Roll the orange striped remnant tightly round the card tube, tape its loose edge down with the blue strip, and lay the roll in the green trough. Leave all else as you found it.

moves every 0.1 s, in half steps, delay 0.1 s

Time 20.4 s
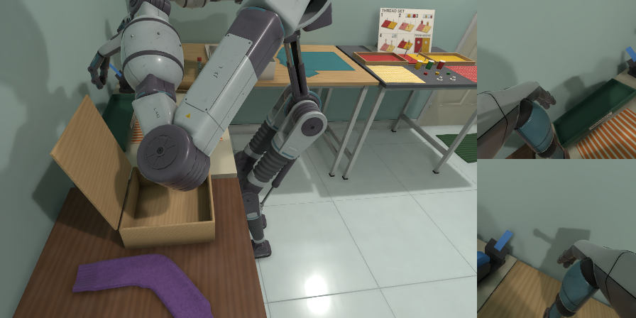C540 R379612596500600499400500494119t521486652i530630654m506630655e509558649 L412597452499600500600501506119t521514652i530370654m506370654e470592354

hold
R498488501 L498490501e509510513
R496468500499500503500e502484496 L497470499499500503500e522520534
R496446500e504474495 L498450501500500504500e533514548
R500444500499500503500e505472492 L501446502499500503500e538506552
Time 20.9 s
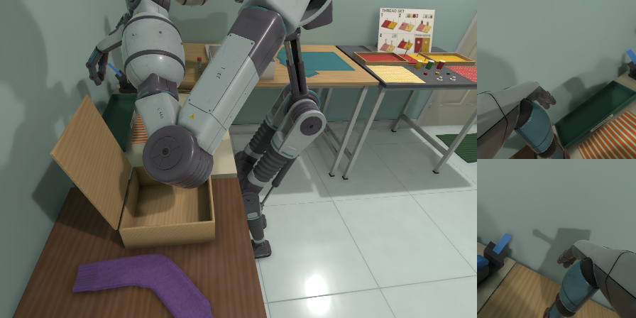C540 R379606597498600499400498494119t521486652i530630654m506630655e509555649 L412591452498600500600502506119t521514652i530370654m506370654e474594359

R500452500e505474490 L501454502e542500551
R504478500501500497500e503486486 L503476501499500498500e550504548
R506506501501500494500e501498490 L503502501500500496500e546522546
R504516500 L502512499e528526532
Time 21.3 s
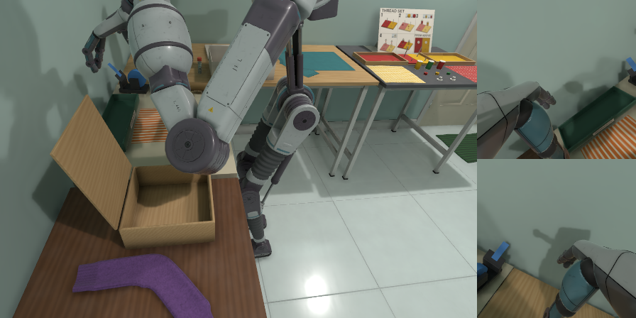C540 R379599597499600499400499494119t521486652i530630654m506630655e510551647 L412584452499600501600501506119t521514652i530370654m506370654e483595369

hold
hold
L498494501
hold
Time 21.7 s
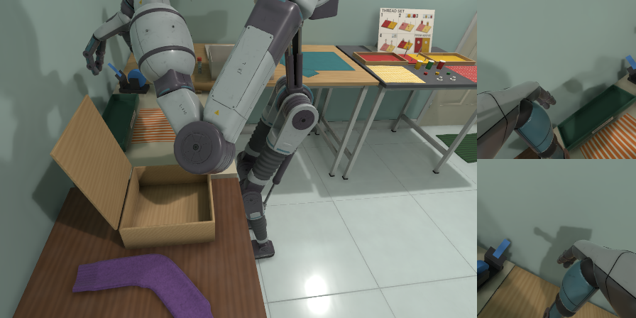C540 R379601597500600500400500494119t521486652i530630654m506630655e510552647 L412586452500600500600500506119t521514652i530370654m506370654e484598371

B496501500
B487504501
B474507503
B463510504
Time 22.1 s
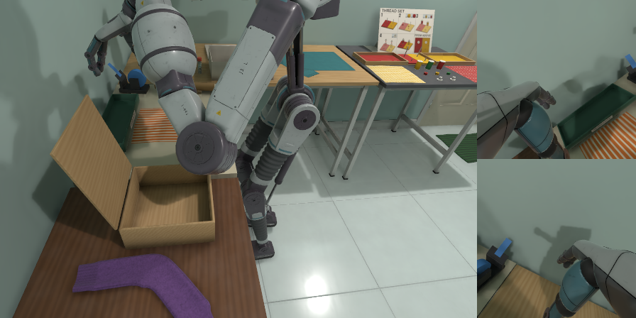C540 R383602595501600499400500494119t521486652i530630654m506630655e514552645 L416586451500600500600500506119t521514652i530370654m506370654e489598370

R512490497 B453513505
B445515506
B439517507
B435518507
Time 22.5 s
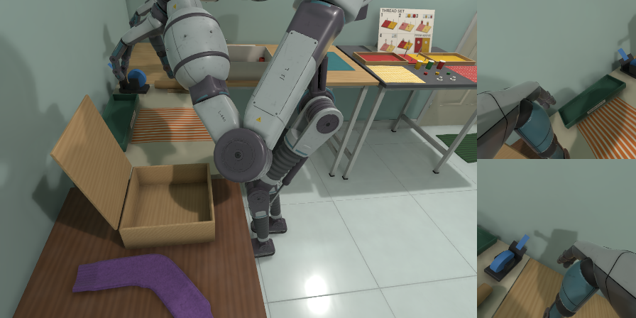C540 R407601587500600499400500492119t521486652i530630654m506630655e534552640 L443586443500600500600500508119t521514652i530370654m506370654e513598365

B434518507
B434518507
B437517506
B442516506
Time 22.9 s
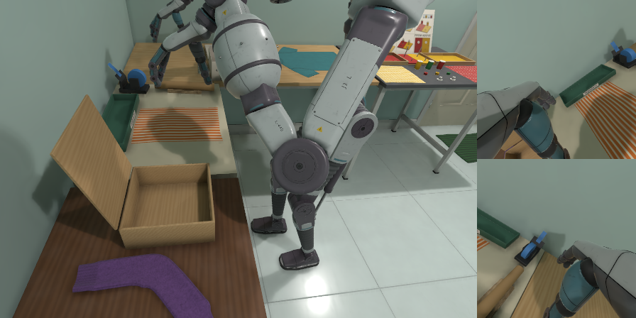C540 R433601578500600500400500490119t521486652i530630654m506630655e559552635 L472585436499600500600501510119t521514652i530370654m506370654e543598358

B449514505
B458511505
B468509503
R494504502 B479506502
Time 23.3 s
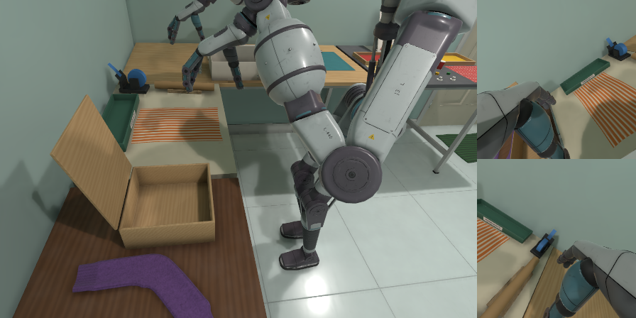C540 R449601574499600500401499489119t521486652i530630654m506630655e575552631 L489585431499600500599501511119t521514652i530370654m506370654e564598354

B490503501
hold
hold
hold
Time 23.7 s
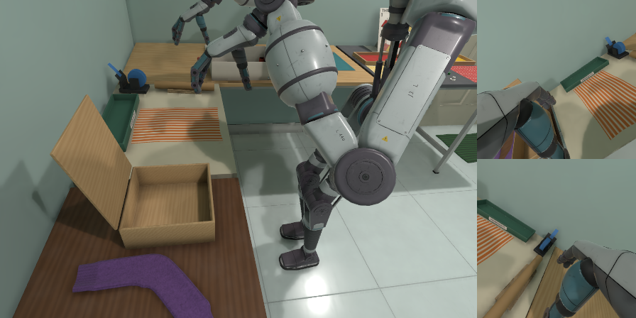C540 R449601573500600500401500489119t521486652i530630654m506630655e577552630 L490586431499600500599501511119t521514652i530370654m506370654e566598354

hold
hold
hold
hold
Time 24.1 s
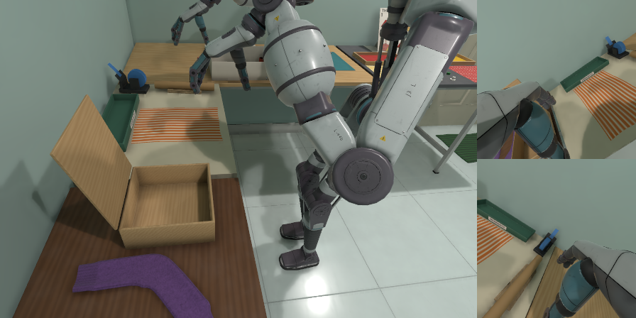C540 R450601573500600500401500489119t521486652i530630654m506630655e577552630 L490585431499600500599501511119t521514652i530370654m506370654e566598354

hold
hold
hold
R501502497500494500500t500503501i500497501m500497500 L498510508499504498500t500497501i500503501m500503500
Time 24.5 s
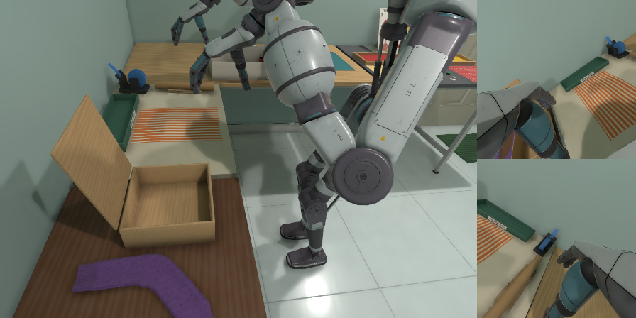C540 R450601573500600499401500488119t521486652i530630654m506630655e577552630 L490586431499600500599501511119t521513652i530370654m506370654e566598354

R498504494500488500500t500506501i500494501m500493500 L494526516500510496500t500494501i500506501m500507500
R495510492500478500500t500509501i500491501m500490500 L486548530500518493500t500491501i500509501m500510500
R492512488500470500500t500511501i500490500m500489500 L483564540502522492500t500489500i500510500m500511500
R493514485500464500500t500511500i500490500m500489500 L482576542502524492500t500489500i500510500m500511500
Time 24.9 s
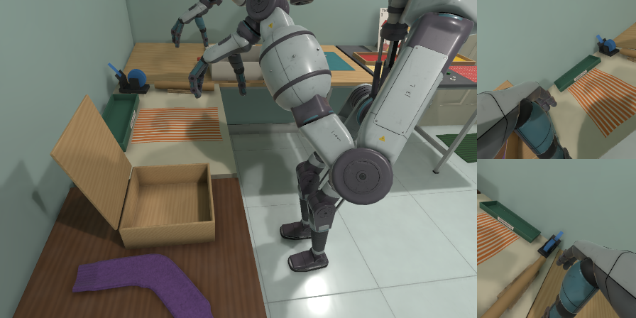C540 R449603571500600500403500474104t522496653i530620655m506620654e576551630 L488594437504600500600496500104t522504653i530380655m506380654e567599356

R494514483500462500500t500511500i500490500m500489500 L486584538500520493500t500489500i500510500m500511500
R494516483500462500500t500510500i500489500m500489500 L490586528500514496500t500489500i500511500m500511500
R494516483498462501500t500502500i500498500m500499500 L493584519501510497500t500489500i500511500m500511500
R492516484497462499500t500510500i500494500m500496500 L496566512502506499500t500489500i500511500m500511500
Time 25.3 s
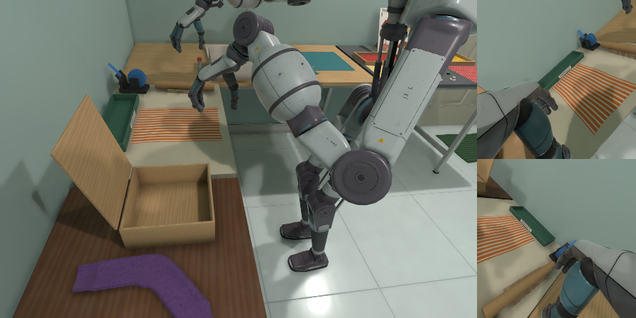C540 R447606568500600500414500449081t522507653i530608655m506608654e573553629 L486611443509600498599491489077t522491653i530394655m506393654e571602357

R493514485499462498500t500501500i500499500 L497546507502504499500t500489500i500510500m500511500e517504494
R494514483500460500500t500503500i500497500m500496500 L498522504t500490500i500510500m500506500
R494516483500460500500t500506500i500495500m500496500 Lt500496500i500503500m500502500
R494518483500462500500t500500499i500499500m500499500 Lt500503500i500501500m500501500
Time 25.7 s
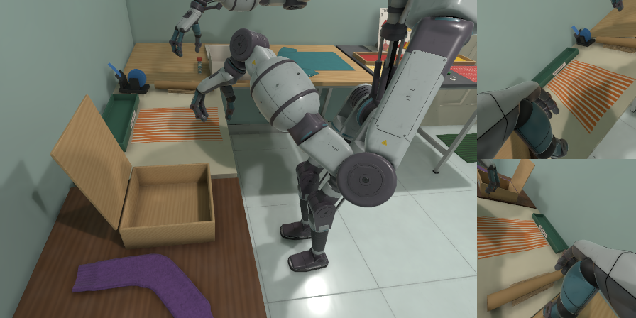C540 R446609564499600500432499427074t522511654i530605655m506606655e567557625 L485617444509600499599491487055t522479653i530405655m506403655e573603357

R492516484500462500500t500504500i500498500m500498500 Lt500501500i500502500m500504500
R492514484502462499500t500497500i500502500m500501500 Lt500501500i500501500m500501500
R494516483501462497500 Lt500490499i500507499m500502499
R494520483499462498500 Lt500499500i500501500m500501500
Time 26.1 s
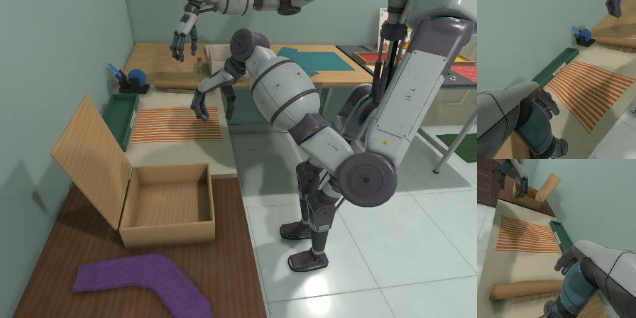C540 R445612561500600500454500411073t521512653i530605655m506605654e560562620 L485617444509600499599491487054t522480653i530407655m506405654e573603357

R494526483500462500500 Lt500499500i500501500m499500500
R493538481500462500500 Lt500501500i500498500m500501500
R491550479502462499500 Lt500499500m500501500
R491562479502462499500
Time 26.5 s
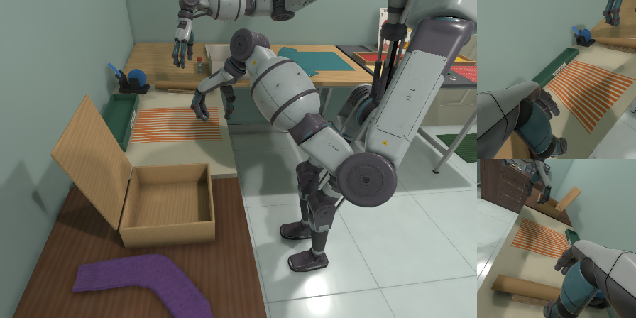C540 R443620557500600499481499402074t521511653i530605655m506606654e551568612 L485617444509600499599491487051t522478653i530407654m506406654e573603357

R491564479502466499500
R495552484502474499500
R496532491500482500500
R498514497
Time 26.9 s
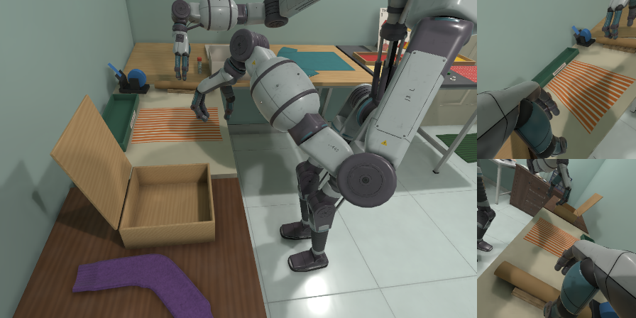C540 R442631554500600500501500400074t521511653i530605655m506606654e545572605 L485617444509600499599491487050t522477653i530407654m506407654e573603357

hold
R500500500
hold
R500502500t500501500i500499500m500498500
R499510503t500505500i500496500m500495500
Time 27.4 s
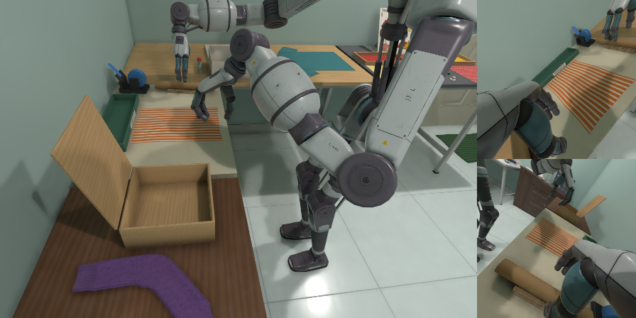C540 R442631553500600500502500400074t521511653i530605655m506606654e544572605 L485617444509600499599491487050t522477653i530407654m506407654e573603357

R499520503
R498534504i500496500m500495500
R497540502t500504500i500496500m500495500
R498542501i500495500m500495500
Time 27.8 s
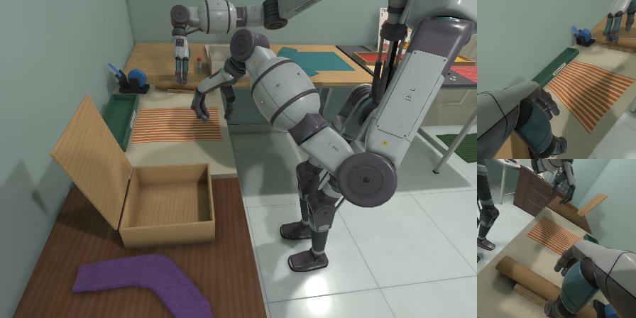C540 R441636554500600499502499400065t522516653i530601655m506600655e544574603 L485617444509600499599491487050t522477653i530407654m506407654e573603357

R500538500t500504500i500495500m500495500
R500528500t500504500i500495500m500495500
R500516500t500504500i500494500m500495500
R500506500t500504500i500494500m500495500
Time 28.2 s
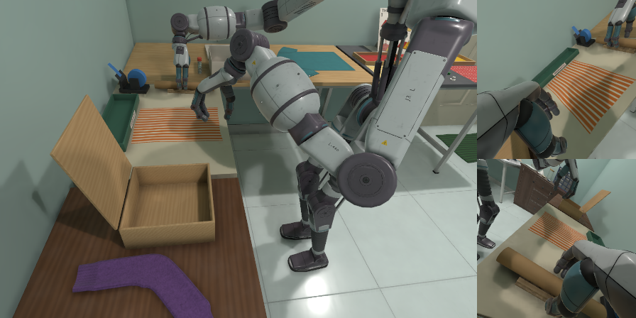C540 R441643554500600499502499400054t522520653i530595655m506594655e544576601 L485617444509600499599491487050t522477653i530407654m506407654e573603357

Rt500504500i500494500m500495500
Rt500504500i500494500m500495500
Rt500504500i500494500m500495500
Rt500505500i500494500m500495500
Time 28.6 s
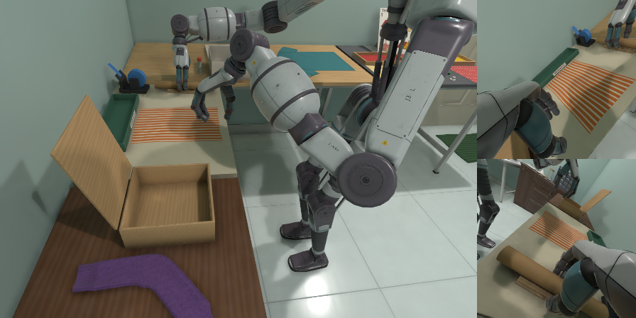C540 R441644554500600500502500400043t522525653i530587655m506588655e544577601 L485617444509600499599491487050t522477653i530407654m506407654e573603357

Rt499505500i500494500m500495500
Rt499505500i500493500m500495500
Rt500501500i500498500m500499500
Rt500506498i500496498m500499499
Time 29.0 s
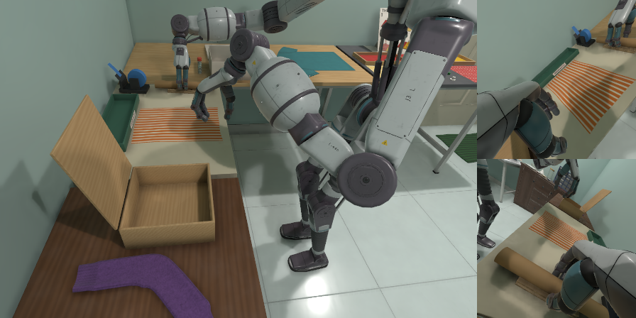C540 R441644554500600500502500400035t521527654i530582656m506583655e544576601 L485617444509600499599491487050t522477653i530407654m506407654e573603357

Rt501511498i500494498m500498499
R500500500t501514497i500492497m500497498
R500490500i500492498
R502478499i500491498m500496499
R501464494500502500500
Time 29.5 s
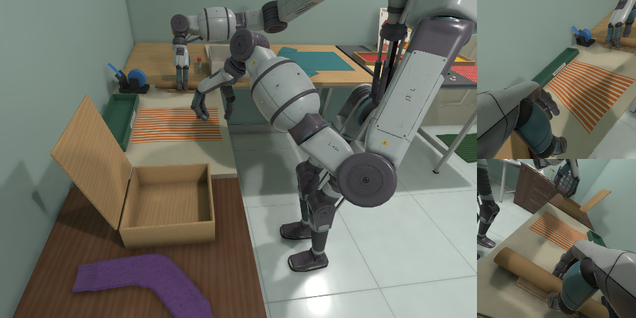C540 R441642554500600500502500400033t521529653i530582654m506583654e544576602 L485617444509600499599491487050t522477653i530407654m506407654e573603357

R502458484500508500500
R503464467500518500500
R506474451500528500500
R509480440500534500500
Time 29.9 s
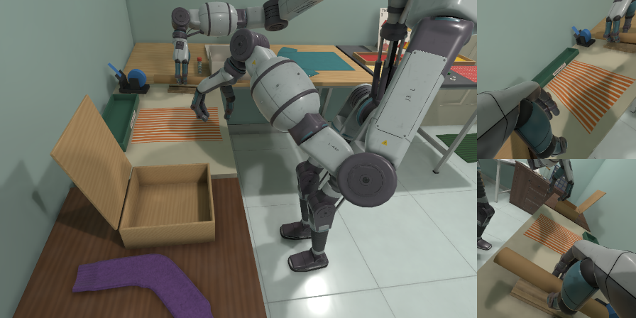C540 R442635549500600500493500400033t521529653i530582655m506583654e547575604 L485617444509600499599491487050t522477653i530407654m506407654e573603357

R510480434500538500500
R511484431498538501500e525506510
R509486432498538501500
R510486434498538501500
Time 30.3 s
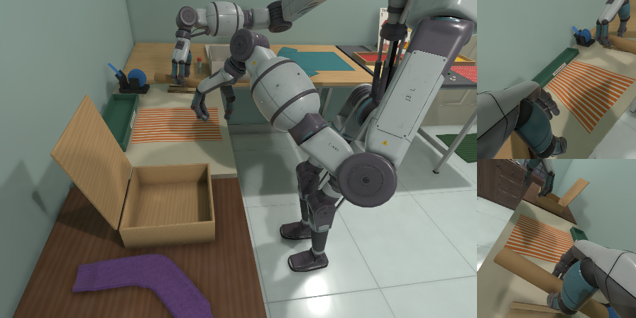C540 R444631536500600500467500406033t521529653i530582655m506583654e552577606 L485617444509600499599491487050t522477653i530407654m506407654e573603357

R509488432498540501500
R511496431499540503500
R509500432499538503500
R512508433500538500500
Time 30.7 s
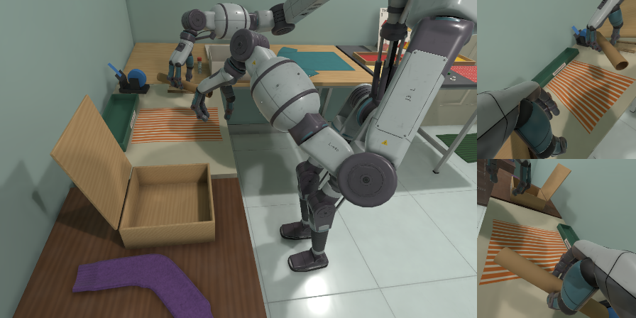C540 R445630522500600500441500419033t521529653i530582655m506583654e554581603 L485617444509600499599491487050t522477653i530407654m506407654e573603357

R509510432500538500500
R509512432500538500500
R511514431501538502500
R511514431501538502500
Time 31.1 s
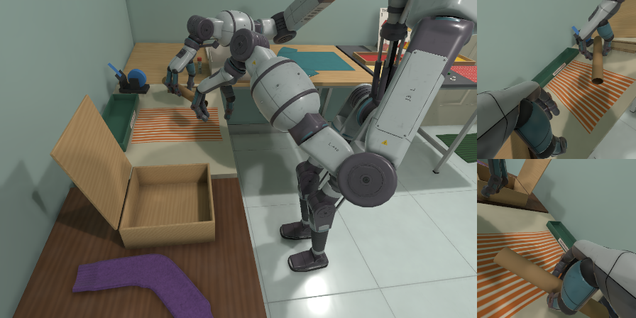C540 R447632508501600500422501438033t521529653i530582655m506583654e555591594 L485617444509600499599491487050t522477653i530407654m506407654e573603357

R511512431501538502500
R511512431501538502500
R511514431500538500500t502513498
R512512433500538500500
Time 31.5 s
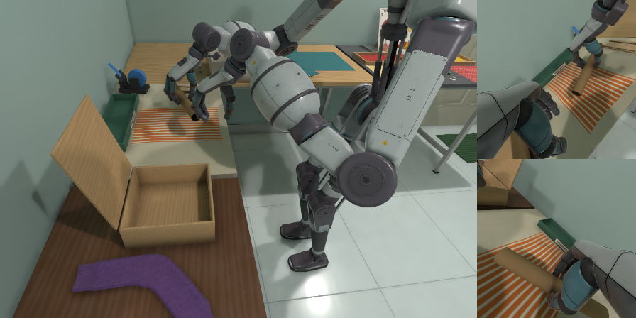C540 R449634494500600500408500462033t521529653i530582655m506583654e556602579 L485617444509600499599491487050t522477653i530407654m506407654e573603357

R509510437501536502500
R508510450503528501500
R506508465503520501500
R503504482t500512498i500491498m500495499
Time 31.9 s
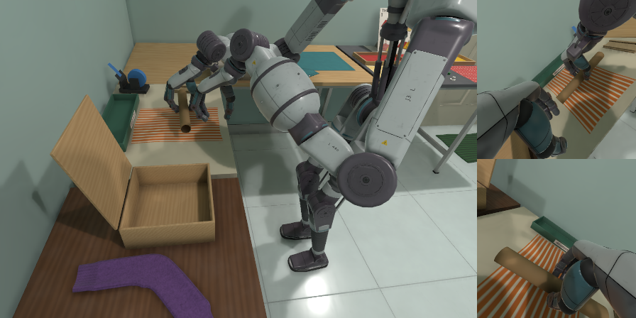C540 R451636482500600500401500486018t523539652i530575653m506580654e557609565 L485617444509600499599491487050t522477653i530407654m506407654e573603357

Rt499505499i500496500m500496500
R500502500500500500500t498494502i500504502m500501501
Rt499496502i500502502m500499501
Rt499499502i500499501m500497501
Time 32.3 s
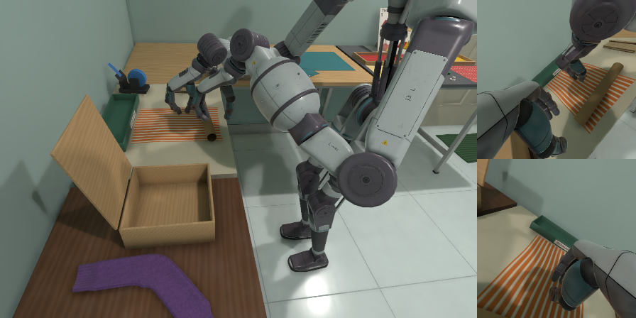C540 R451636481500600500401500487019t522538653i530575654m506579654e557610564 L485617444509600499599491487050t522477653i530407654m506407654e573603357

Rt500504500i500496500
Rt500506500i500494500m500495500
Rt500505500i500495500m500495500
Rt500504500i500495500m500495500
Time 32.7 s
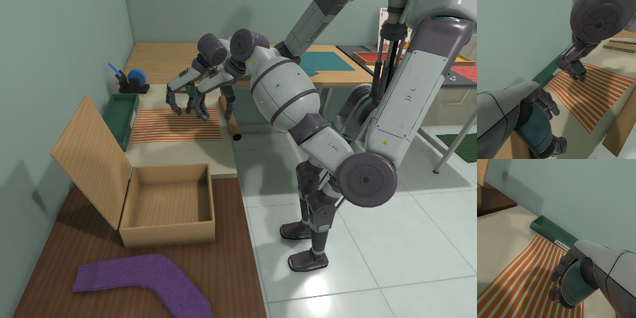C540 R451636481500600500401500487010t522542653i530570655m506574655e557610564 L485617444509600499599491487050t522477653i530407654m506407654e573603357

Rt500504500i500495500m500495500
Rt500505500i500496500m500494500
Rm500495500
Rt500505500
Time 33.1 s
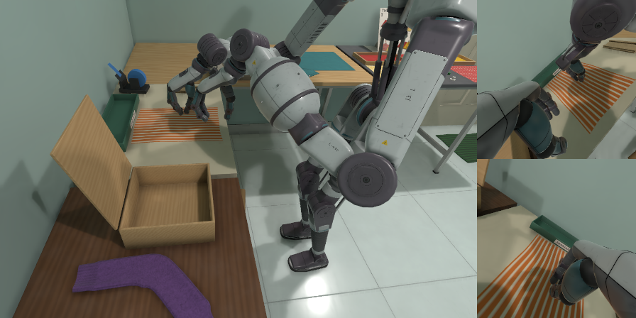C540 R451636481500600500401500487000t522547653i530565655m506567655e557610564 L485617444509600499599491487050t522477653i530407654m506407654e573603357

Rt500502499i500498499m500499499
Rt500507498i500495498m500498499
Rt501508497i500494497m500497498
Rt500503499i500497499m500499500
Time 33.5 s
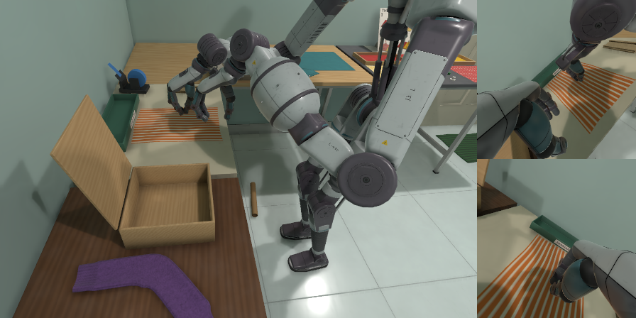C540 R451636481500600500401500487000t521550653i530564655m506564654e557610564 L485617444509600499599491487050t522477653i530407654m506407654e573603357

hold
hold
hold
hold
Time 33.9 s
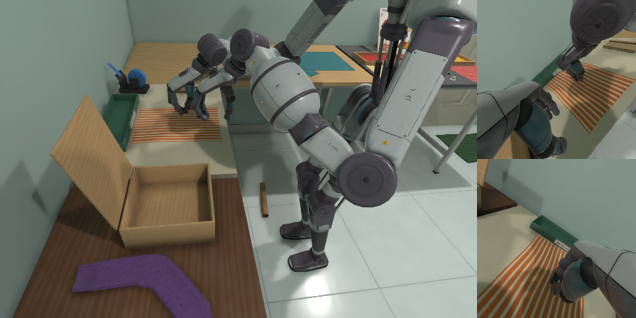C540 R451636481500600500401500487000t521550653i530564655m506564654e557610564 L485617444509600499599491487050t522477653i530407654m506407654e573603357

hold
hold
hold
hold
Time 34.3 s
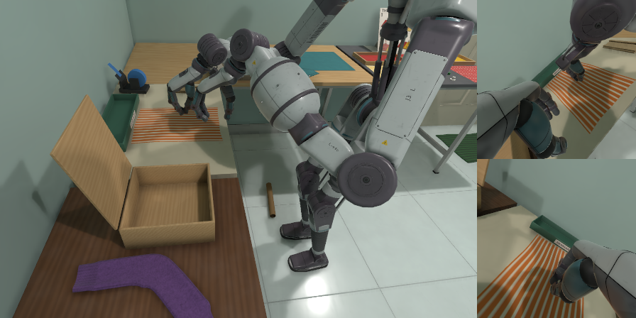C540 R451636481500600500401500487000t521550653i530564655m506564654e557610564 L485617444509600499599491487050t522477653i530407654m506407654e573603357

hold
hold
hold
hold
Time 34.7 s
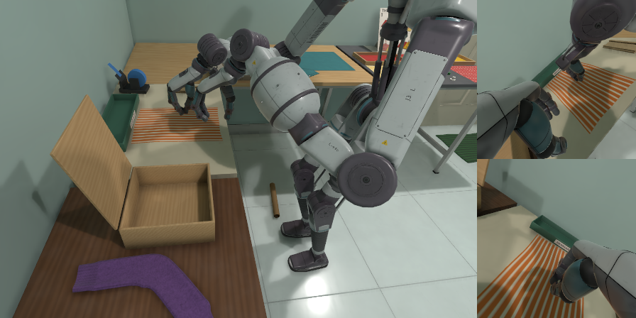C540 R451636481500600500401500487000t521550653i530564655m506564654e557610564 L485617444509600499599491487050t522477653i530407654m506407654e573603357

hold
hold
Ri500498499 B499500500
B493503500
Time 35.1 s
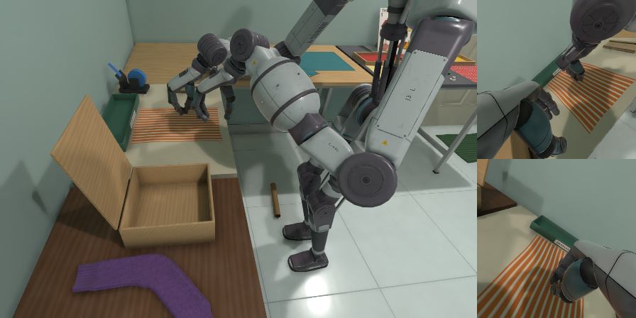C540 R451637481500600500401500487000t521550653i530564655m506564654e557610564 L485617444509600499599491487050t522477653i530407654m506407654e573603357

Rt500502499 B483507500
B471512500
B460516500
Rt501503500 B451519500
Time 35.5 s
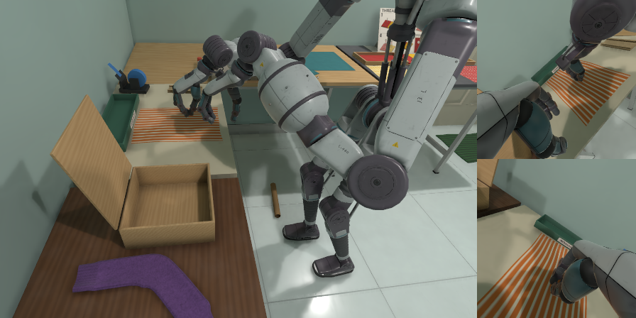C540 R461637478500600500401500487000t521549653i530564654m506564654e568610561 L495618441510600499599490487050t522477653i530407654m506407654e584603354

B444522500
B439524501
Ri499497499 B437525501
B436525500
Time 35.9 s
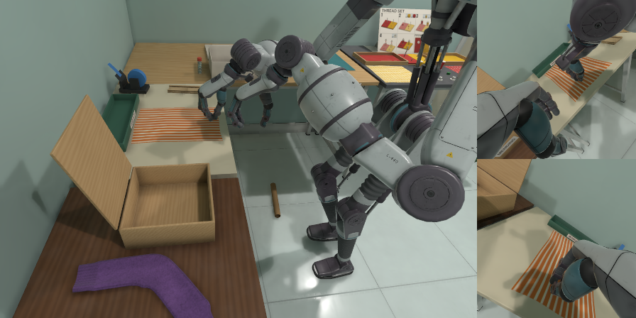C540 R491637470500600500401500487000t521550653i530565655m506564654e593610554 L525617433509600499599491487050t522477653i530407654m506407654e610603347

B437525500
B440524500
B446522500
Rt500502499i500497499 B453518500
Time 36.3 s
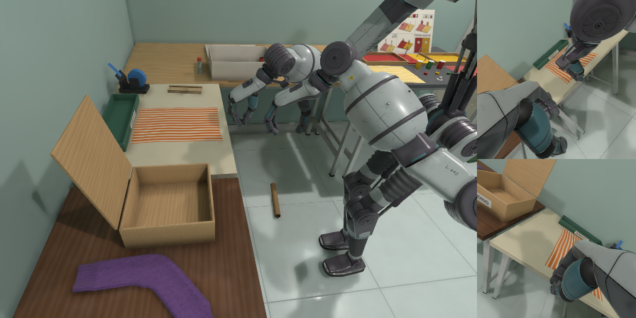C540 R514636464499600500401499487000t521550653i530565655m506564654e619610547 L548617427509600499599491487050t522477653i530407654m506407654e636603340

B462515500
B472511500
Ri500498499 B483507500
hold
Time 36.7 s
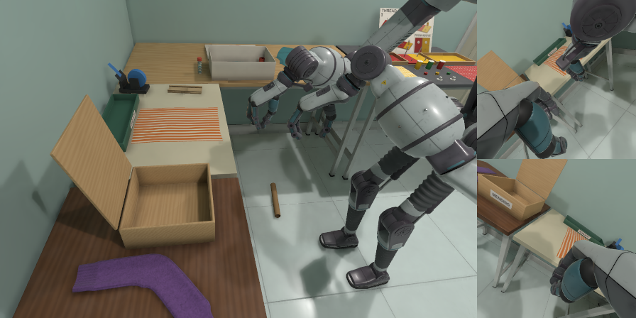C540 R527636460499600500401499487000t521550653i530565654m506564654e632610543 L561617423508600499599492487050t522477653i530407654m506407654e649603336

hold
hold
hold
hold
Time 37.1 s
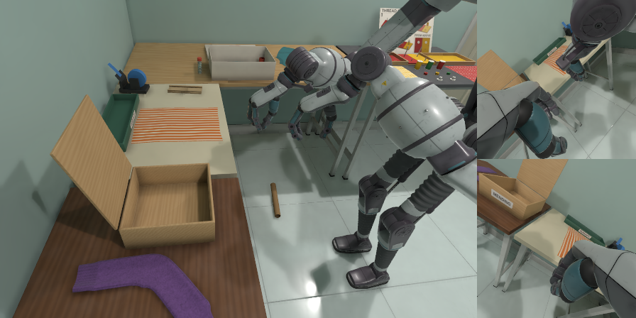C540 R526637461500600500401500487000t521550653i530565654m506564654e632610543 L560618424509600499599491487050t522477653i530407654m506407654e649603336

Ri500497500
hold
Ri500497499
hold
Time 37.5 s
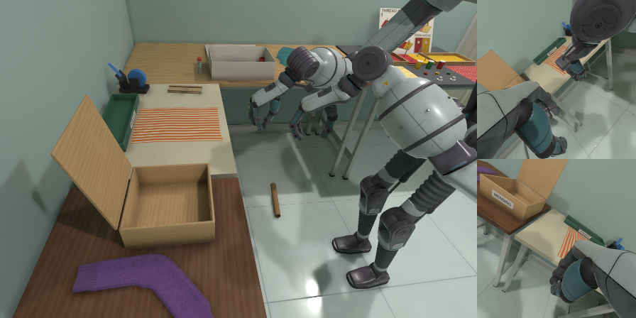C540 R526637460500600500401500487000t521550653i530564655m506564654e632610543 L561617423509600499599491487050t522477653i530407654m506407654e649603336

hold
hold
R503504501 L502504499
R503516501e506516494 L503514501e504516507
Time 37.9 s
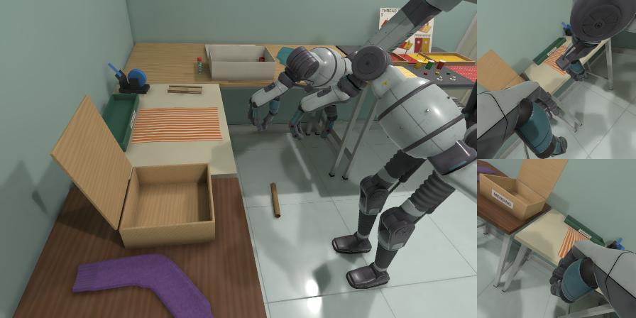C540 R527637460500600500401500487000t521550653i530564654m506564654e633610543 L561617423509600499599491487050t522477653i530407654m506407654e649603336

R504528500501500497500e510530489 L503526501501500497500e505534511
R507538500e509544487 L504534502e504548514
R500532500e505548490 L500532500e500552512
R500540500500500500500e505556490 L500540500500500500500e500560512
